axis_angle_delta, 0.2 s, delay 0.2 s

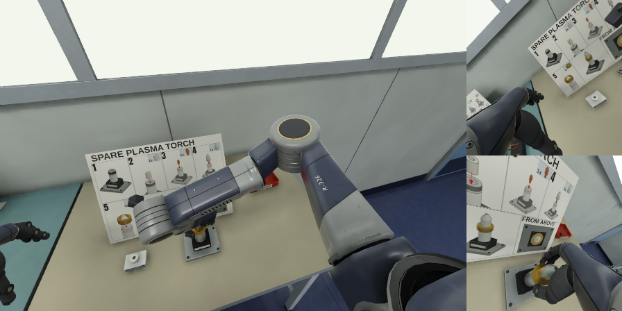R 431 -4 106, 0 0 -100, 74 -67 0, 41, tips 16 19 125, 23 75 126, 6 74 125, -10 42 56, -22 42 51. L 378 334 212, 0 0 -100, -100 0 0, 96, tips 15 12 123, 21 -106 124, 4 -106 125, -13 -107 122, -28 -104 102. Base. Camera 116 -21 614, 75 -21 -63, -27 -96 0

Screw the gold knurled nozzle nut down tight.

right position: -0.1 0.0 0.1; rotation: 0.01 0.00 1.00 46.5; gripper: 4.7; thumb: -0.1 -0.3 0.0; index: 0.0 0.2 0.0; middle: 0.0 0.2 0.0; ring: 0.0 -0.1 0.3; little: 0.0 -0.1 0.3
left position: 0.0 0.0 0.0; rotation: 0.81 -0.59 0.03 0.1
base: 0.0 0.0 0.0
